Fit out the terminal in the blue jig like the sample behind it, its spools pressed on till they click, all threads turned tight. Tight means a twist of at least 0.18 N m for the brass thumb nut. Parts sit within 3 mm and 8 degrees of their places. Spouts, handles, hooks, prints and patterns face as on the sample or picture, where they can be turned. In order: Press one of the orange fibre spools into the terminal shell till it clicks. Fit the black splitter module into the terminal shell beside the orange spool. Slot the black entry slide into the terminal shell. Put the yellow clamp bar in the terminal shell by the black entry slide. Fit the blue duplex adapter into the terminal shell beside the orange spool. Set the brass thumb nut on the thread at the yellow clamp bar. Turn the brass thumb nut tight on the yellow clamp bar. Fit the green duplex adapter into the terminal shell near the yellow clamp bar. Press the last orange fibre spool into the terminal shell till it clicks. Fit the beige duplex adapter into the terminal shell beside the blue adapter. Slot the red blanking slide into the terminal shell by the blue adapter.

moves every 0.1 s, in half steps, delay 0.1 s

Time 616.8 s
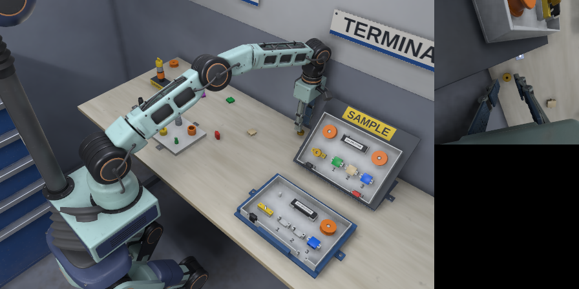C544 R576713497500600500429500429041e496637461

R500512500
R500524500
R498530500
R498528500
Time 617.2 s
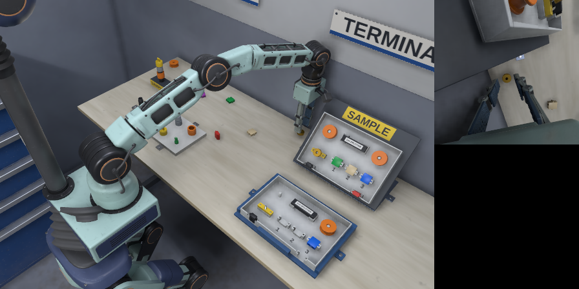C544 R576716497500600500429500429041e496637461

R500520500
R500514500
R500508500
R500502500
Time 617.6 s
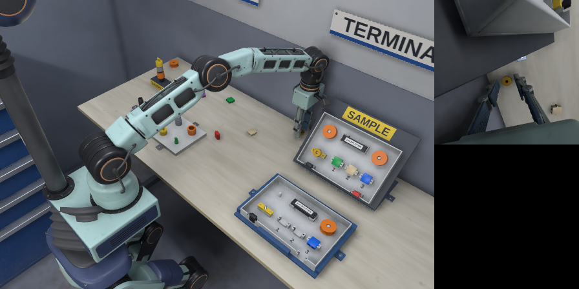C544 R576721497500600500429500429041e496638462

hold
R500500500500500500460
R500500500
hold
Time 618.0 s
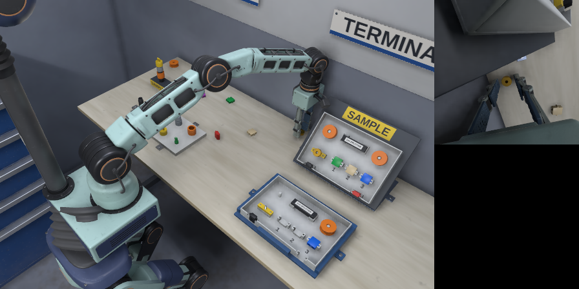C544 R576721498500600500429500429038e496638462

hold
hold
hold
hold
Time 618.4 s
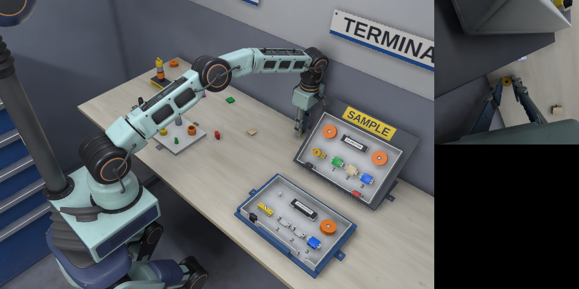C544 R576721497500600500429500429024e496638462

hold
R500486500
R500470498500496500500
R499460496500484500500
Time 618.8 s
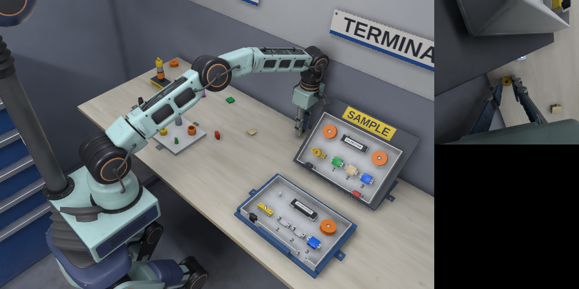C544 R576719498500600500429500429024e496638462

R497458496500470500500
R497460492500464502500
R494462487500462502500
R493466481500464500500
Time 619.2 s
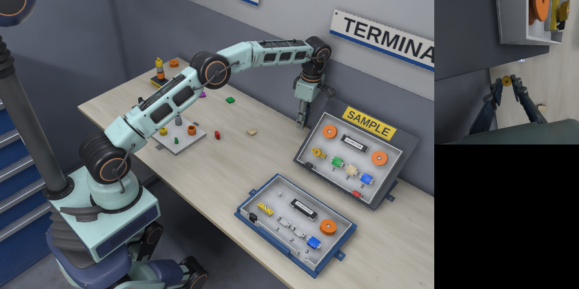C544 R575710496500600500447500415024e495635460

R488470476500464500500
R487476470498462500500e478462492
R484484466498462500500
R482490467500464500500
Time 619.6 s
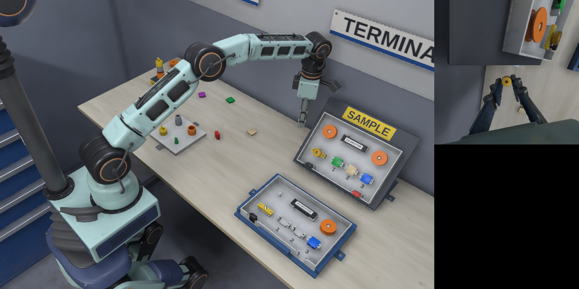C544 R573704490500600500473500404024e492626457

R483496464500464500500
R483498462500464502500
R483500464498462502500
R483500464498462500500
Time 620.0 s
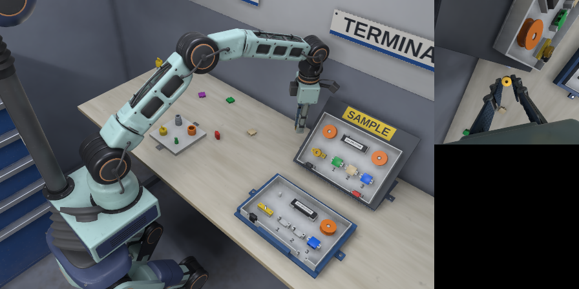C544 R569704482500600500501500400024e488618453

R483500462500464500500
R483498462500464500500
R483498462500462500500
R483500464500462500500
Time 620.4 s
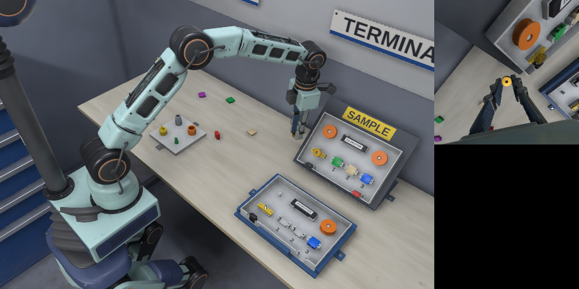C544 R565703474500600500529500404024e485611448

R483500464500462500500
R483500462498464502500
R481500463498464502500
R483500464500464500500
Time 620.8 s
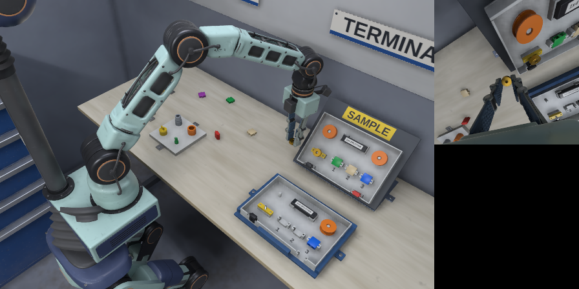C544 R562704466500600500555500416024e482606443

R483498464500462500500
R483498462500462500500
R483500464500464500500
R483500462500464500500
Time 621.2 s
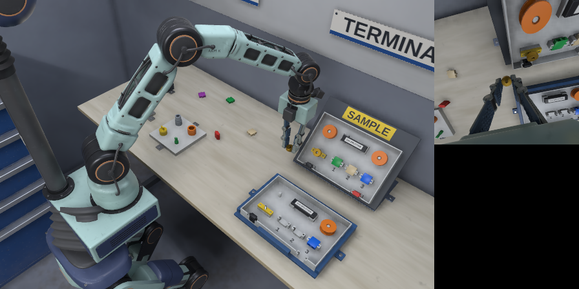C544 R558703458500600500576500435024e479601437

R483500464500464502500
R483498464498462502500
R483500462498464500500
R482500465500464500500
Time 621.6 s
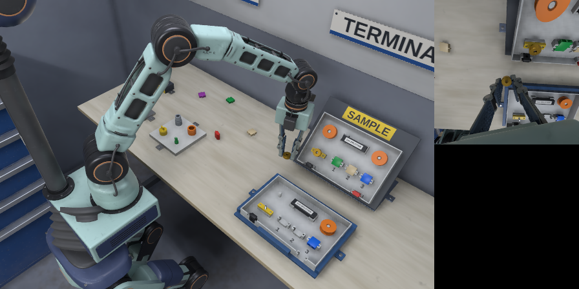C544 R554703450500600500591500459024e477598432

R483500462500464500500
R483500462500462500500
R484500466500464500500
R483498464500464500500
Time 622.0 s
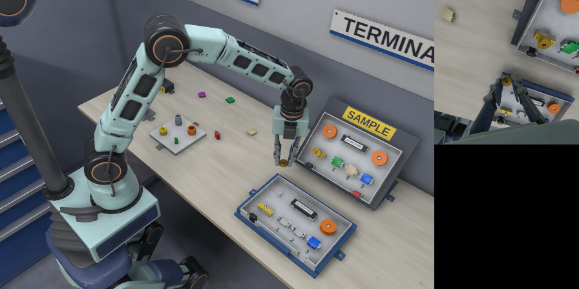C544 R550704442500600500599500486024e473595426

R483500462500462502500
R483500462500462502500
R483500464500464500500
R483498464498464500500
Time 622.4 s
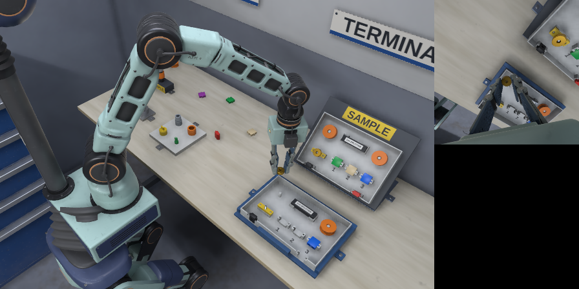C544 R547704434500600500599500515024e471592422

R483498464498464500500
R482500465500462500500
R483500464500462500500
R483500462500462500500
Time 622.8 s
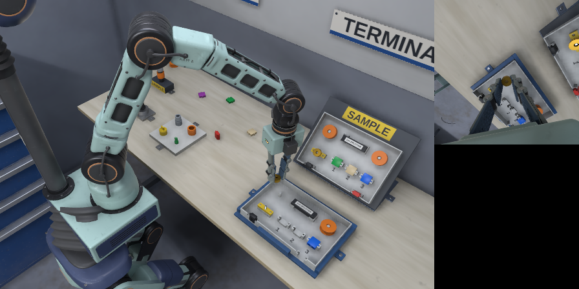C544 R543703426500600500591500542024e467590418

R483500462500464500500
R483500464500464500500
R483500462500462502500
R483502464500464502500
